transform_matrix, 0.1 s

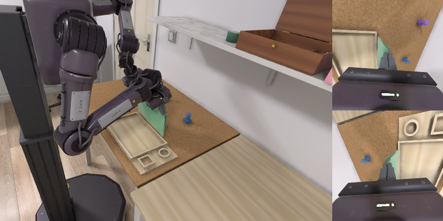R 409 -137 186, 40 5 -92, -91 -11 -40, 2. L 382 81 186, 40 5 -91, 91 12 40, 2. Base. Camera -13 -805 709, 46 70 -54, 87 -48 11
right matrix: 0.126 -0.909 0.397 0.409 -0.992 -0.114 0.053 -0.137 -0.003 -0.401 -0.916 0.186; gripper: 0.002
left matrix: -0.126 0.907 0.401 0.382 0.992 0.117 0.048 0.081 -0.004 0.404 -0.915 0.186; gripper: 0.002
base: 0.000 0.000 0.000

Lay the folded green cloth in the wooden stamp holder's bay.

right matrix: 0.125 -0.909 0.398 0.402 -0.992 -0.114 0.052 -0.138 -0.002 -0.402 -0.916 0.178; gripper: 0.000
left matrix: -0.126 0.907 0.402 0.375 0.992 0.116 0.048 0.079 -0.003 0.404 -0.915 0.177; gripper: 0.000
